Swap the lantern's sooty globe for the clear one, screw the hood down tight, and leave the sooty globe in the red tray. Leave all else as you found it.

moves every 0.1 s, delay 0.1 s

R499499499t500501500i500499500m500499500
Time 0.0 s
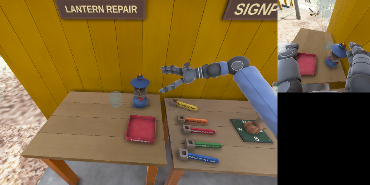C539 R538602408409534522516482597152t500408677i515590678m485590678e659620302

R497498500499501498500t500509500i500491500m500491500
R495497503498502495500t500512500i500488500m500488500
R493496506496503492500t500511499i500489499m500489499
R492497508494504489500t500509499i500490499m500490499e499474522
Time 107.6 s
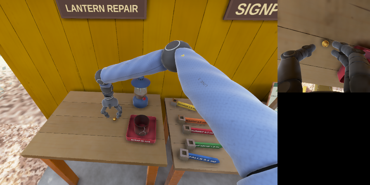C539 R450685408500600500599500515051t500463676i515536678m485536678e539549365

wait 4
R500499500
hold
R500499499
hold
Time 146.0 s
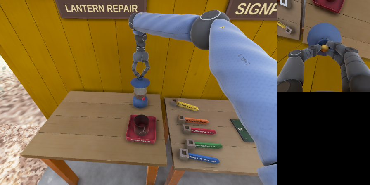C539 R503622457500600500400500494016t500480676i515518678m485519678e561526364

R499499498501547499500e496504500
R498499498500547500500e493505501
R498499498500548500500e492505501
R498499498500548500500e494502500
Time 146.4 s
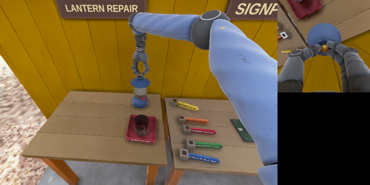C539 R503622456500600500420500560016t500480676i515518678m485519678e561526364

R498499498501547500500e493503502
R498499498501547500500e494505502
R498499498500547500500e493505501
R498498498500547500500e492504501
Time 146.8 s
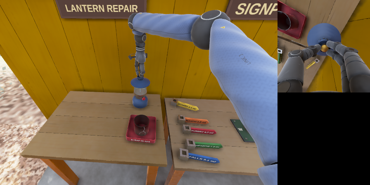C539 R503622456500600500478500597016t500480676i515518678m485519678e562525364

R498498499500548500500e493503500
R498498499501549500500e493503501
R499497498501538500500
R499497498500519500500
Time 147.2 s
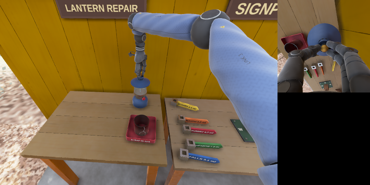C539 R502622456500600500546500589016t500480676i515518678m485519678e561525364

hold
Rt500509497i500494498m500492497
hold
hold
R499498498500499500500t500507498i500496499m500494498e491499500
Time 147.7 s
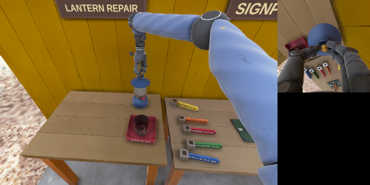C539 R502621456500600500554501584016t500480676i515518678m485519678e562526364

R499497498500497500500t500502499i500498499m500498499e489496500
R499497498500494499500t500499500i500501500m500501500e490498499
R499498498500488500500t500498500i500502500m500502500
R499498498500473500500t500497500i500503500m500503500
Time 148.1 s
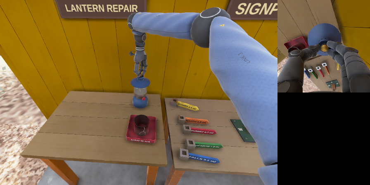C539 R502621456500600500550500587018t500479677i515519678m485520678e561523363

R500498498500457500500t500496500i500504500m500504500
R500498498500449500500t500494500i500506500m500506500e489489498
R501498499500447500500m500504500
R500498499500446500500
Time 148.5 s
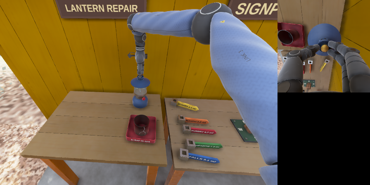C539 R502621456500600500496500600027t500475677i515524678m485525678e560519362

R500499500500446500500e488489497
R500499500500445500500
R500499499500445500500
R500498499500445500500e486486495
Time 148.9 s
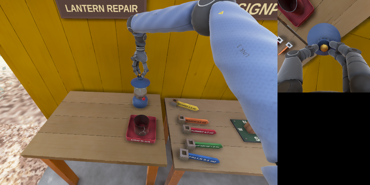C539 R503621456500600500425500566033t500472677i515527679m485527678e557512360

R499498500500445500500
R499498500500445500500
R499499500500445500500
R499499500500445500500e484487494
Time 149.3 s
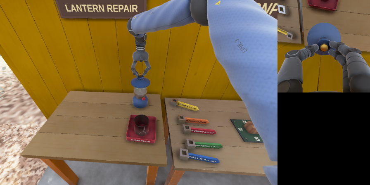C539 R503621457500600500400500491033t500472677i515527679m485527678e553504358

R498498501501445500500
R498498499501448500500
R498498499500451500500
R498498499500452500500
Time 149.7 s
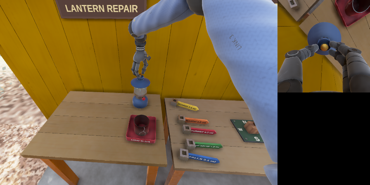C539 R503621457500600500438500422033t500472677i515527679m485527678e548497354

R498498500500452500500
R499499500500458500500
R498499499500476500500
hold
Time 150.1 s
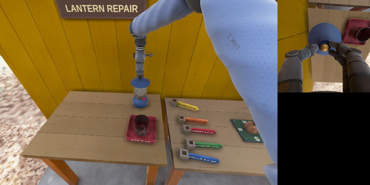C539 R503621457500600500501500400033t500472677i515527679m485527678e547497354

hold
hold
Rt500506500i500493500m500493500e501512505
R499499499500501500500t500512500i500487500m500487500
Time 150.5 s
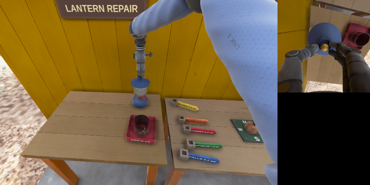C539 R502621457500600500508500400033t500472677i515527679m485527678e547496354

R499499499500502500500t500512500
R499499498500503500500t500506498i500494498m500494498e501511505
R499499498500504500500t500511494i500489495m500491495e502514506
R499500499500507500500t500520489i500483491m500485492e502516507
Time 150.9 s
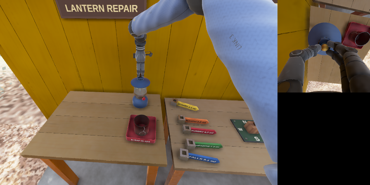C539 R502621457500600500505500400016t500480677i515519679m485518679e549498355

R499499499500515500500t500521489m500485493e505519508
R499499499500523500500t500521490i500484493e507526511
R499499498500531499500t500521490i500482493m500484494e508533512
R500500498500536499500t500519492i500483494m500486495
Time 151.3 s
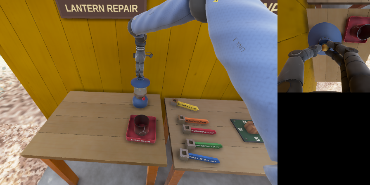C539 R503622457499600500484500401012t500482675i515518677m485516677e553504357

R500501498500538500500t500521490i500482493m500484494
R500501497500538500500
R500502497500538500500e497517506
R499503497500538500500
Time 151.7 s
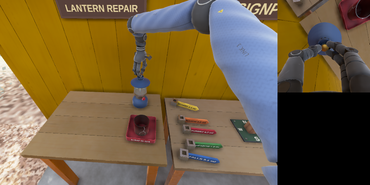C539 R503622457500600501436500424012t500482675i515517677m485516677e558512361

R499503497500538500500
R499503497500538500500e495512504
R498503497499538500500
R498503497500537500500e492507503
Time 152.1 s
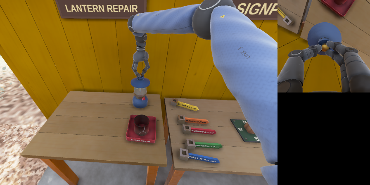C539 R503622457500600501405500470012t500482675i515517677m485516677e559516362

R498503497500537500500e493505502
R498503497500538499500e493503500
R498503497500538500500e494508503
R498503497500537500500e496507502
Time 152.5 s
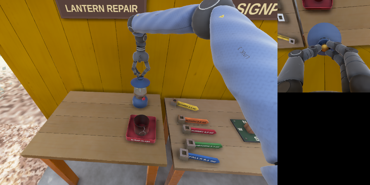C539 R503622457500600500403500524012t500482675i515517677m485516677e559516362

R498503498500530500500
R498503498500522500500e493506502
R497503498500518500500e492502501
R497503498500518500500
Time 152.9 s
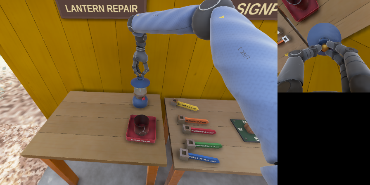C539 R503622457500600500423500564012t500482675i515517677m485516677e559516362

R497503498500518500500
R498503498500518500500e494506502
R498503499500518500500e492503501
R498503499500518499500
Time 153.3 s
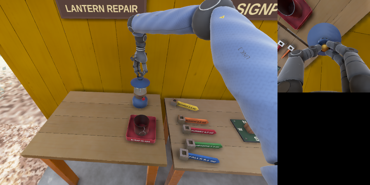C539 R503622456500600500442500581012t500482675i515517677m485516677e559516362

R498503499500518500500
R498503498500518500500e495504501
R499503498500518500500
R499503498500517499500e493504501
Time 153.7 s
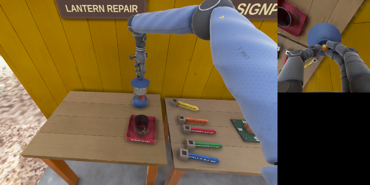C539 R503622456500600500465500594012t500482675i515517677m485516677e559516362

R499503499500514500500
R498503499500509500500
R499503498500507500500
R499503498500507500500
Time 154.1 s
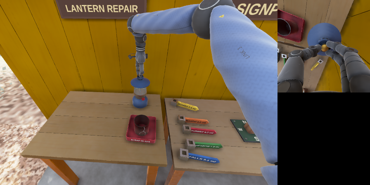C539 R503622456500600500483500599012t500482675i515517677m485516677e559516362

R499503498500507500500
R498503498500506499500
R498503498500506499500
R498503498500507500500
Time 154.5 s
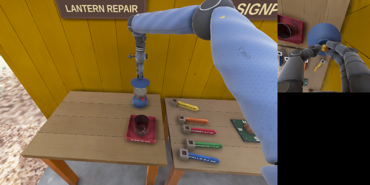C539 R503622456500600500492500600012t500482675i515517677m485516677e559517362

R499503499500507500500
R499503499500507500500
R499503499500506500500e492505502
R499503498499506500500
